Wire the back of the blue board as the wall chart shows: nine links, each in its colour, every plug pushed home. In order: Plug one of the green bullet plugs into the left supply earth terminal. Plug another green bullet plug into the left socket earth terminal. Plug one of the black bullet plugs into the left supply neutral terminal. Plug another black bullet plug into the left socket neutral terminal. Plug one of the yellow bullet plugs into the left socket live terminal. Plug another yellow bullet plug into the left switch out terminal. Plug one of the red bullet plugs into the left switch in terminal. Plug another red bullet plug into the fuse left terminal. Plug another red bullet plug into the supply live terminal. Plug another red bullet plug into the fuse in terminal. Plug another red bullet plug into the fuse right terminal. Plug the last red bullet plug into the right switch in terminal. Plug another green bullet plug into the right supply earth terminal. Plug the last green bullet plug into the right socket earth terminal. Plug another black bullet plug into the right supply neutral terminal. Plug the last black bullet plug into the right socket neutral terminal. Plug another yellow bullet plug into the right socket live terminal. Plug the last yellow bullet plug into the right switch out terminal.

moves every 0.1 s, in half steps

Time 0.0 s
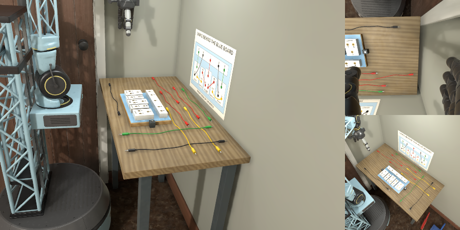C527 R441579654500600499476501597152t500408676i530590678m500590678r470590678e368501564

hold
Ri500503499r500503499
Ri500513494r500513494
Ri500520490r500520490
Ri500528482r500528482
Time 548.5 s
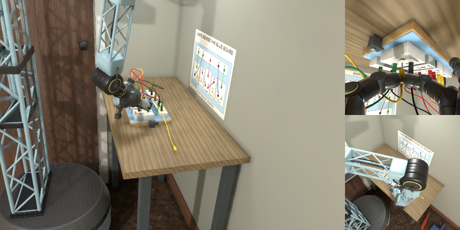C527 R473636534535564569410501544003t500485659i530594676m500511661r470601674e462477476

R500504497499502502500
R500506497498502503500
R498502499
hold
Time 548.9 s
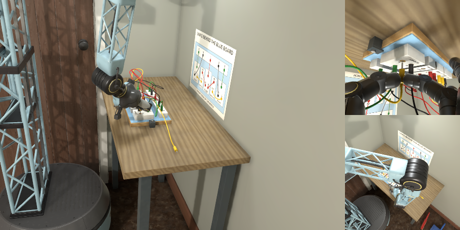C527 R473637533534565568411501545003t500485659i530594676m500511661r470601674e462477476

R500502500
R500508500
R500510500
R500510500
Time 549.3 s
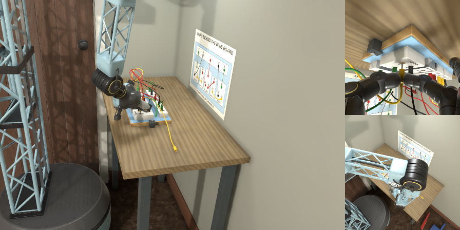C527 R472638533534565568411500545003t500485659i530594676m500511661r470601674e462478477

R500508500
R500508500t500510494i500501500m500486491
R500510500t500511493m500483490
Rt500513492m500481488
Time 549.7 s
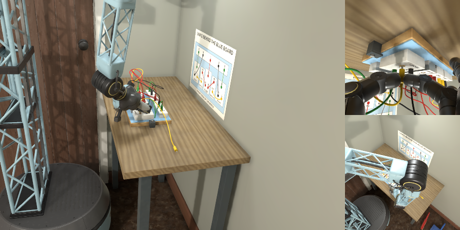C527 R472640533534565568411501545003t500485659i530595676m500511661r470601674e462480477

R500504500t500514491m500479486
Rt500516490m500477484
Rt500516489m500476483
hold
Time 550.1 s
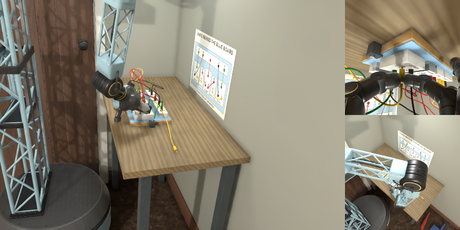C527 R473640533535565568411501545003t500485659i530595676m500511661r470601674e462480477

hold
R500500500
hold
hold
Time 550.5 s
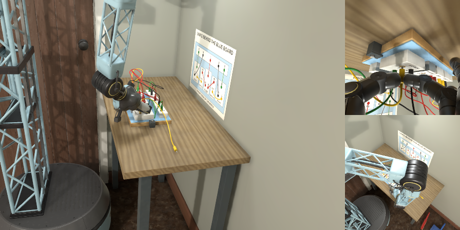C527 R473640533534565568411501545003t500485659i530595676m500511661r470601674e462480477

hold
hold
Rt500509495m500487493
Rt500500501m500499500
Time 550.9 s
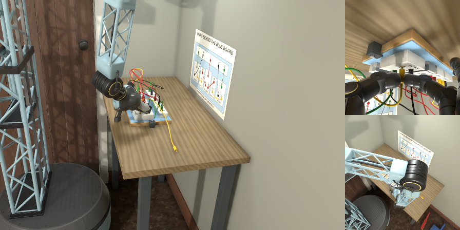C527 R473640533534565568411501545003t500485659i530595676m500511661r470601674e462480477

R500502500t500499500m500501500
hold
Rt500498500m500502500
Rt500497500i500507497m500503500r500506497
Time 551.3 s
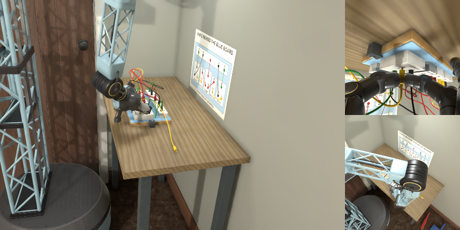C527 R473640533534565568411501545005t500484659i530595676m500512661r470601674e462480477

Rt500495499i500517491m500506499r500513491
Rt500497499i500517490r500512492
Ri500516490r500508494
Ri500513490r500515488
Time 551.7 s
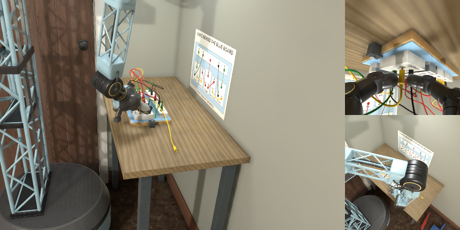C527 R473640533534565568411501545014t500481658i530612667m500517660r470609669e462480477

Ri500511491
hold
R502496501491500506500i500505496r500508493
R502488504475502514500r500505496
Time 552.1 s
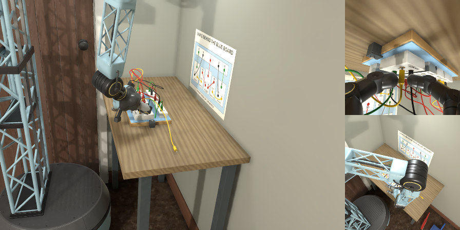C527 R472640533534566567411500545014t500480658i530618662m500518660r470621661e463478478

R502480507463500520500i500505496r500504496
R501478508458500523500i500504496r500502498
R501480506462500521500r500501499
R500488503476500515500
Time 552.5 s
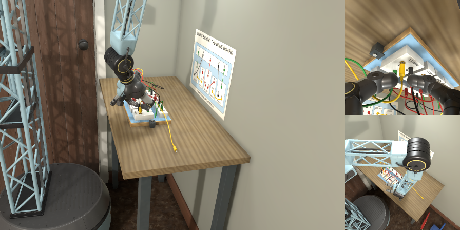C527 R473637534524585547411500545014t500480658i530623658m500518660r470625657e474462492

hold
R498500499
hold
hold
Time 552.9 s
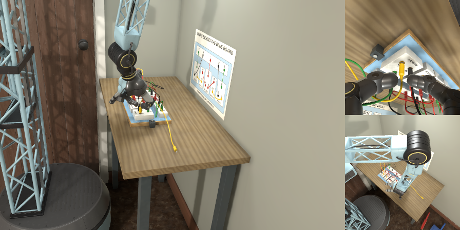C527 R473636534520589542411499545014t500480658i530624657m500518660r470625657e476460496

R500500500t500504500m500496500
Rt500505500m500495500
Rt500505500m500495500
Rt500504500m500495500
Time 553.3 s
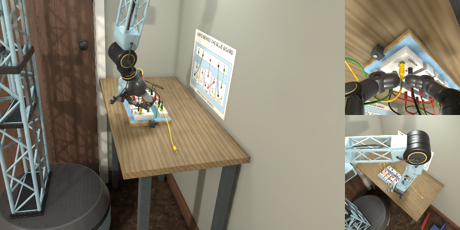C527 R473636534520589541411499545006t500484658i530624657m500514660r470625657e476460496

Rt500504500m500495500
Rt500504500m500495500
R500504500t500504500m500495500
R500508500t500504500m500495500
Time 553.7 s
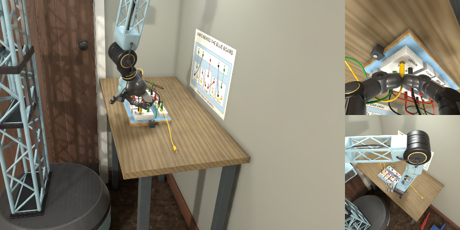C527 R473636534520589541411499545000t500488658i530624657m500509661r470625657e476460496

R500512500t500500499m500498499
R500514500t500507495i500496503m500488493r500496504
R500518500t500506496i500494505m500489494r500493506
R499520502t500504498i500494505m500493497
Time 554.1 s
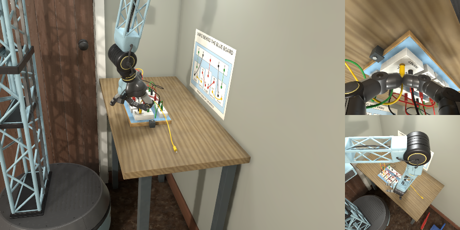C527 R473638534520589542411499545000t500487658i530622658m500509660r470624658e476462496

R499518502r500497503
Ri500496503r500497502
hold
hold
R500506500t500504499i500500501
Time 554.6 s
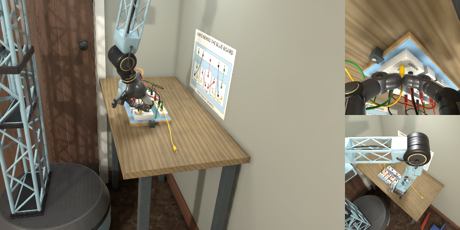C527 R473639534521589542411499545000t500487657i530616664m500509660r470616664e476463496

R498498499t500501500i500503498m500497499r500502498
R494482488t500496500i500506495m500504500r500506495
R486464472t500494500i500506494m500508500r500508494e480464477
R472444444t500494500i500504497m500509500e463444460
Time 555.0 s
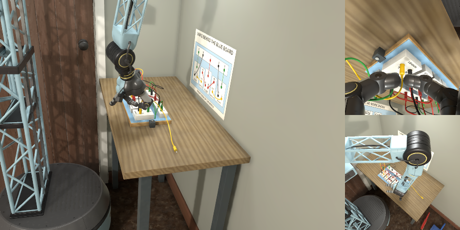C527 R471633529520589541411499545007t500484658i530618663m500513660r470623658e474459494

R463436422497496500500e459430462
R480446423492482507500i500504497
R505464436485468514500i500505495
R521478448478462519500t500499500
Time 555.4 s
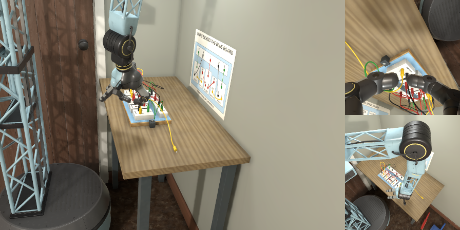C527 R468623514509593536405497531013t500481658i530621660m500518660r470625657e470445493

R530490467477460518500i500504496e551474596
R533498480475462516500e550488600
R532502484475462516500e555500614
R535504486474462515500e553506620
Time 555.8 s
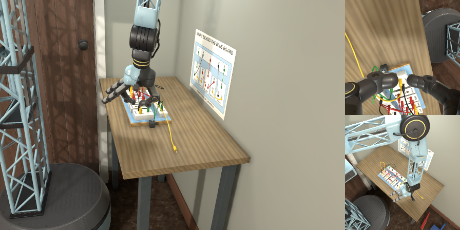C527 R473623508490597520401489504014t500481658i530621660m500518660r470624657e480441513

R537506488472462511500e547510620
R535506486470460507500i500505496e544520628
R536506485468460506500e539524634
R546510479468458496500e524518591
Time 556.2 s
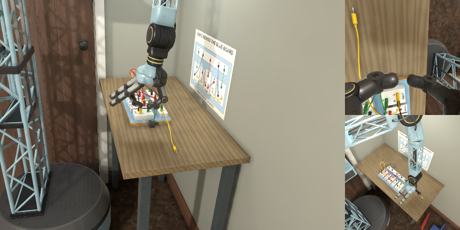C527 R481624504483598495404483478014t500481658i530625657m500518660r470624657e489444538

R560516470468456483500i500501499e505508516
R568520459464464475500e494508458
R575524454463480470500e491520436
R576528462460494470500e505544476
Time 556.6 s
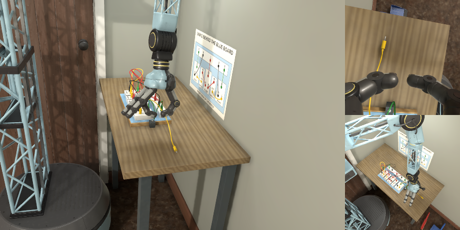C527 R494628495501596472408490461014t500481658i530625656m500518660r470624657e489447534

R566534472454504481500e524572545
R556536479451508488500e530590580
R550540480452510491500e525604574
R541558478458510493500e517620558
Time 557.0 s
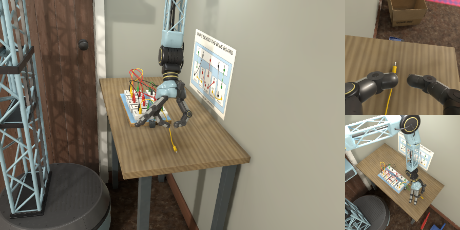C527 R508636488509579440405487470014t500481658i530625656m500518660r470624657e494464546

R534578481466512495500
R523574490478508496500
R510554500488504496500
R502530501
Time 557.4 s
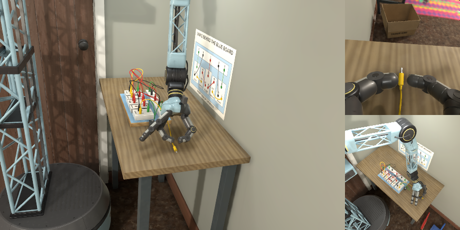C527 R512650485506570429404486477014t500481658i530625656m500518660r470624657e495486552

R499514502
R502504501500498500500
hold
hold
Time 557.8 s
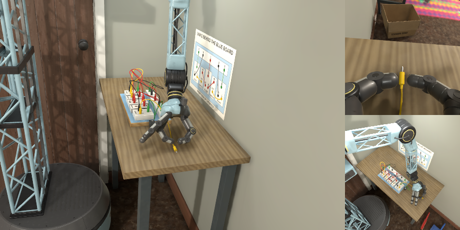C527 R512651485507570429404486476014t500481658i530625656m500518660r470624657e495488553

R498502499
R497508500
R497510500500502500500
R497510500
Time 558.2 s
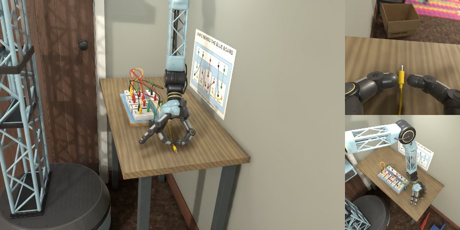C527 R512652485507570429404486477014t500481658i530625656m500518660r470624657e494489553

R497510500
R499510502
R500510500e499510492
R500510500
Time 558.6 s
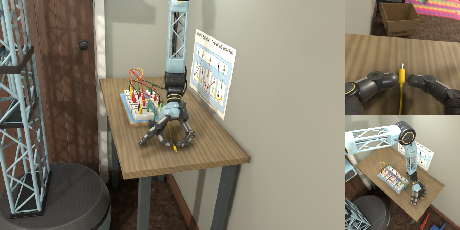C527 R512654485506570429404486477014t500481658i530625656m500518660r470624657e494491552

R500512500
R502510501
R500500500
R497498500
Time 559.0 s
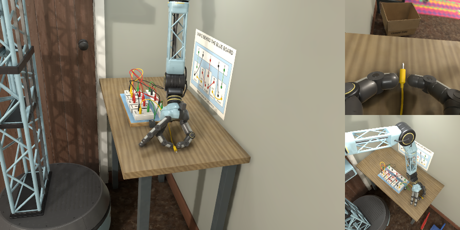C527 R512655485507570429404486477014t500481657i530625656m500518660r470624657e494492552

Rt500499501
hold
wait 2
Rt500501500
Rt500504500m500496500
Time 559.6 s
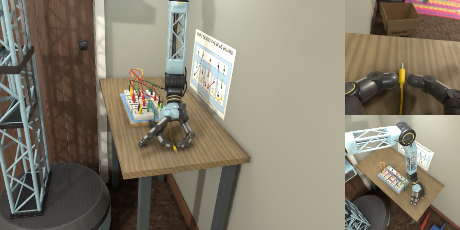C527 R512655485507570429404486477014t500481658i530625656m500518660r470624657e494492552

R500502500t500505500m500495500
hold
Rt500504500m500495500
Rt500503500m500495500
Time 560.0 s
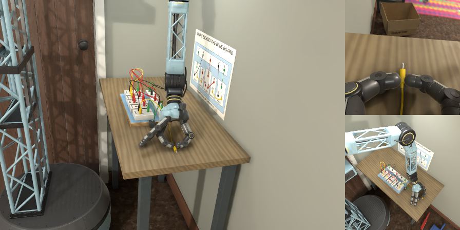C527 R512655485507570429404486477004t500485658i530625656m500513660r470624657e494492552

Rt500500501m500495500
Rt500502498i500498502m500494496r500499501
Rt500508494i500494505m500485490r500496503
Rt500513491i500493506m500478484r500492507
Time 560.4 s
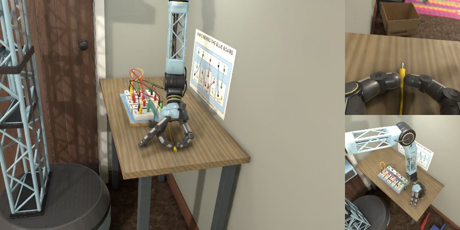C527 R512655485507570429404486477003t500485658i530623658m500512661r470623658e494492552

Rt500512492i500493506m500480486r500492506
Rt500511493i500492506m500482488r500492506
Rt500512492i500492506m500480486r500492506
Rt500514491i500492506m500478484r500492506
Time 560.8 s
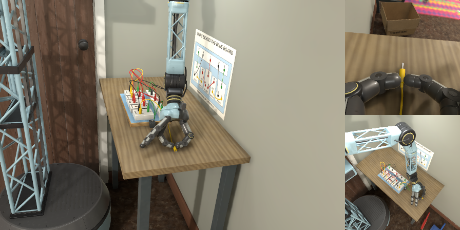C527 R511655485506570429404485477003t500485658i530614666m500512660r470618662e494492552

Ri500492505
R502496501t500515490i500492505m500476483r500492506
R502492501i500495503
R500484503i500495503r500492505
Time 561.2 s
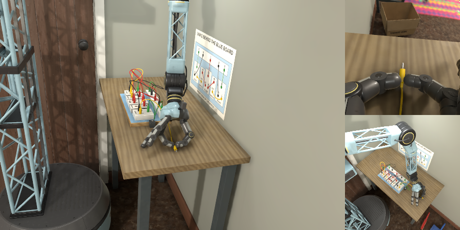C527 R512654486506570429404485477003t500485658i530605672m500512660r470614666e494491552

R499476504i500495502r500492505
R498466509t500513492i500496502m500479486r500492505
R496462515t500510494i500495502m500484490r500492505
R498472513t500507496i500494503m500488493r500492505
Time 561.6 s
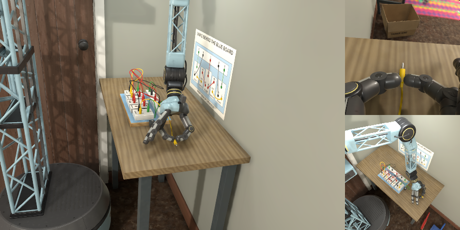C527 R511648488507570429404486477003t500485658i530600674m500512661r470604672e495485554

Ri500495502r500493504
Ri500496502r500496502
Rr500499500
R499500502
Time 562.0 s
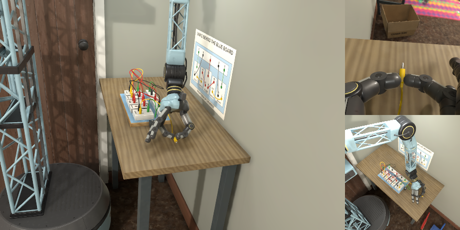C527 R511646488507570429404486477003t500485658i530595677m500512661r470598675e495483555

R496482505502500501500r500499500e501478496
R495456506504500501500r500497501e502450494
R494424511506500499500
R488400516508500499500t500509495i500500499m500486492r500498501e497388520
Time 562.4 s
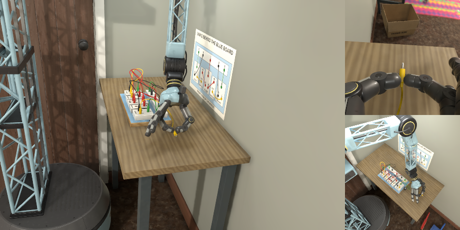C527 R510640489507572430404486477003t500485658i530594677m500512661r470596676e495473555

R488384519510500500500t500510494m500483490e490372513
R488382516512500501500t500512493m500481488
R486386515512500501500t500514491m500478485
R485388516513500500500t500515490m500476483
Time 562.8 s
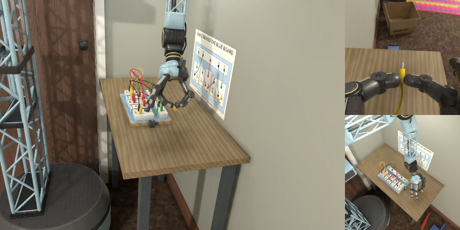C527 R508613494508577437404489475003t500485658i530594676m500512661r470595676e492445557

R484390521516500499500e458372483
R478400526518498499500e449374472
R473410530524496498500
R469418534530496497500
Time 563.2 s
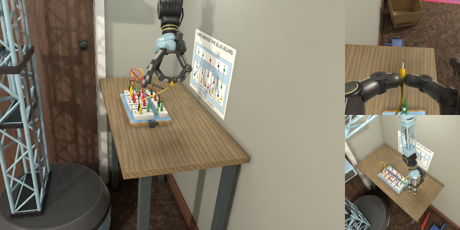C527 R503592500511585448404495472003t500485658i530594676m500512661r470595676e481418552

R465424546537494498500
R456432555544492498500e420396437
R449440564552494501500e421410448
R437450580557500510500
